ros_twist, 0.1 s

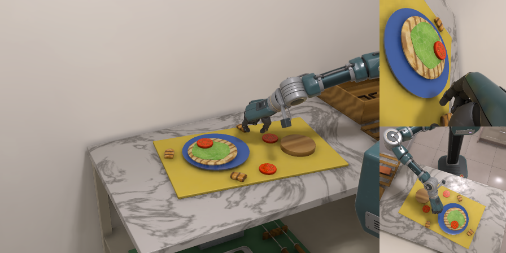R 634 -216 73, 27 -33 -90, 79 61 2, 19, tips 15 23 124, 15 71 125, 6 43 73, -10 40 65, -21 39 59. Base. Camera -252 973 920, 62 -61 -49, -71 -70 -1

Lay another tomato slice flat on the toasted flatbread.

twist: {linear: {x: -0.075, y: -0.102, z: -0.032}, angular: {x: 0.05, y: 0.06, z: -0.52}}
gripper: {position: 0.023}
thumb: {thumb_x: 0.000, thumb_y: 0.000, thumb_z: 0.000}
index: {index_x: 0.000, index_y: 0.000, index_z: 0.000}
middle: {middle_x: 0.000, middle_y: 0.000, middle_z: 0.000}
ring: {ring_x: 0.000, ring_y: 0.000, ring_z: 0.000}
little: {little_x: 0.000, little_y: 0.000, little_z: 0.000}
cmd_vel: {linear: {x: 0.000, y: 0.000}, angular: {z: 0.00}}
